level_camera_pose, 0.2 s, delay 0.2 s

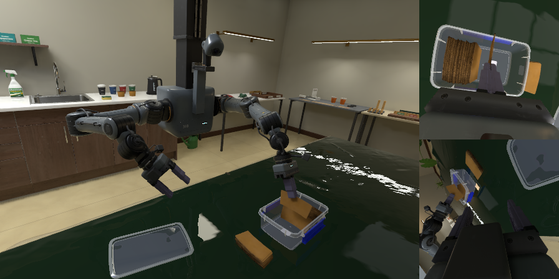R -86 422 661, 73 68 -1, -68 73 6, 76. L 342 460 708, 27 86 -43, -78 -6 -63, 1. Base. Camera 606, 2 34 94, 100 -6 0
R479605415573568499432573506076 L585615427527586457422494437001 B500500500

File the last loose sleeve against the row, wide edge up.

L588629429528586458423494437000
